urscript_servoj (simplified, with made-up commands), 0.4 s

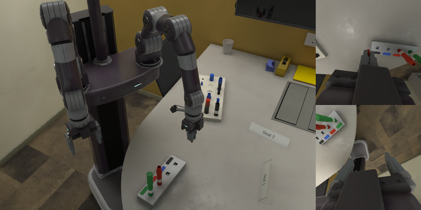R joints 15 4 27 118 0 30 -14, 342 -263 318, 0 0 -100, 0 -100 0, 94. L joints -3 30 37 90 -2 23 24, 436 169 190, 0 1 -100, 32 -95 -1, 7. Torso joints 809. Base. Camera 1148 -443 1184, -64 40 -65, 54 84 -1
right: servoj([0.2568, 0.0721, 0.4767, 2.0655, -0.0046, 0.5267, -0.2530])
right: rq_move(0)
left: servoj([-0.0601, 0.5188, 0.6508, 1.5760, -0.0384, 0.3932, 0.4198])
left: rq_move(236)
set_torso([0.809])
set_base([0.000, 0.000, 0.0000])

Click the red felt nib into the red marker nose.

right: servoj([0.2579, 0.0721, 0.4767, 2.0655, -0.0020, 0.5270, -0.2563])
left: servoj([-0.3068, 0.6175, 0.5671, 1.4339, -0.0199, 0.5167, 0.5195])
left: rq_move(255)
set_base([0.000, 0.000, -0.0001])
